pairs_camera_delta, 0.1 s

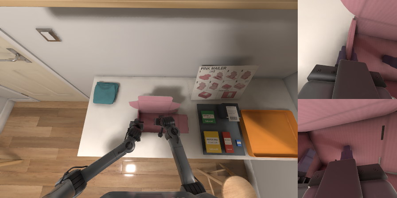R 64 182 914, -25 19 95, 97 11 23, 0. L -83 169 905, 2 -20 98, 100 3 -1, 14. Base. Head 0 69. Camera 934, 0 -36 -93

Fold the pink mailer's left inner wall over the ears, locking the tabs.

R: position x=+3 y=+11 z=+12 rotation rx=-0.2 ry=+0.7 rz=-0.1 | L: position x=+0 y=+7 z=+12 rotation rx=+0.0 ry=+0.0 rz=+0.1 grip=-3 | base forward=+0 left=+0 turn_left=+0.0
